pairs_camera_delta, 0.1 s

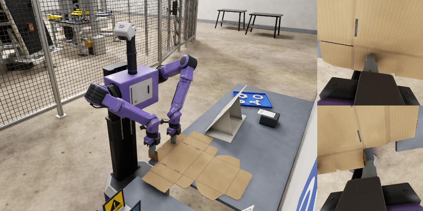R -36 272 1346, 0 88 48, -60 39 -70, 0. L 98 241 1531, 0 88 47, -60 38 -71, 0. Base. Camera 1733, 0 -88 -47

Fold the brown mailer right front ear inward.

R: position x=+22 y=-3 z=+31 rotation rx=+3.4 ry=+1.2 rz=-2.3 | L: position x=+0 y=+5 z=+2 rotation rx=+0.2 ry=-0.1 rz=+0.1 | base forward=+0 left=+0 turn_left=+0.0
